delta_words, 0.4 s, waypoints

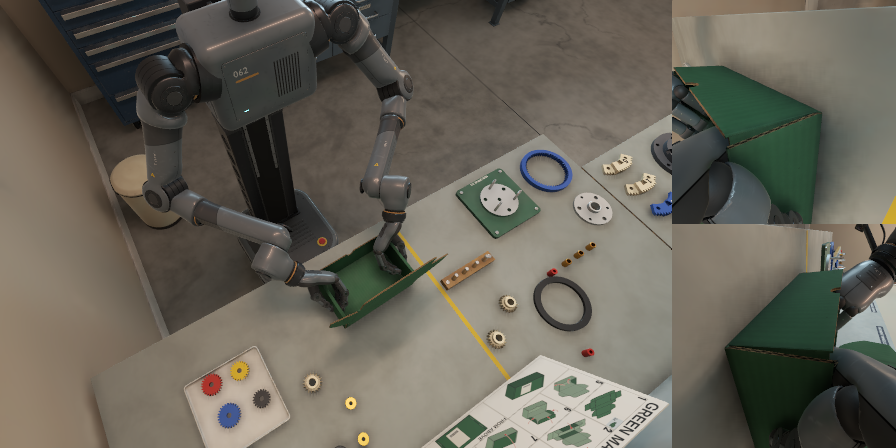R 9 994 285, 39 62 -68, 87 1 50, 4, tips 16 39 121, 25 59 124, 6 60 123, -14 60 121. L 198 999 408, 56 57 -60, 82 -33 46, 14, tips 17 -33 123, 25 -63 124, 6 -63 124, -14 -60 121. Base. Camera 1892, 1 88 47, 100 -2 0

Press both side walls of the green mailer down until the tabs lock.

R right 1 down 3 near 1 tipright 1 close 4t510528486i499488495m500488493r500493497 L down 6 tipnear 1 close 3t500497499i500500500m500500500r500499500 B500500500
